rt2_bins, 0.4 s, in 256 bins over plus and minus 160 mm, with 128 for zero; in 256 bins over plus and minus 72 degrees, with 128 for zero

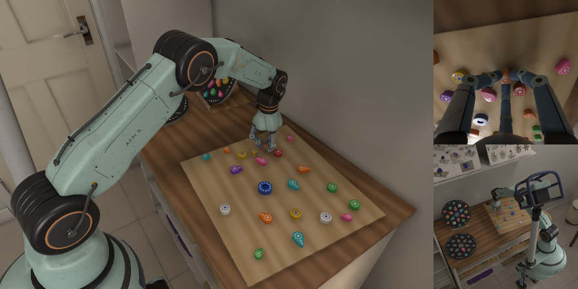R 589 137 34, 0 0 -100, 72 -69 0, 15, tips 0 -15 146, 13 8 146, -14 9 146. Base. Camera 67 -451 721, 37 66 -66, 85 -52 -5

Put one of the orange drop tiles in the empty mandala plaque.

0 125 134 145 128 128 129 255 128 128 128 128 128 128 128 127 127 128 128 128
